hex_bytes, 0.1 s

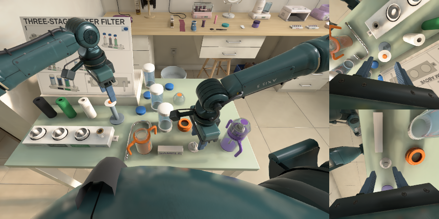R 114 447 244, 2 100 -1, -22 2 97, 46. L -205 365 386, 1 100 0, -66 0 75, 60. Base. Head -19 50. Camera 518, 0 76 65, 100 0 0

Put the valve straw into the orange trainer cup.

800800800800800800948809801820800800800745800800800800800
